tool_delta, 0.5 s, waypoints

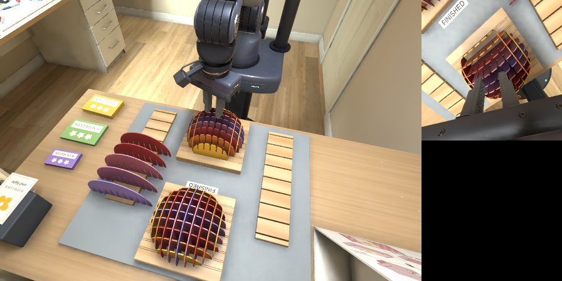R 16 420 417, 0 100 0, -80 1 60, 24. Base. Camera 1441, 2 80 60, 100 -2 0

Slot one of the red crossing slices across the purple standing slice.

R580590499500500576500 B500500500
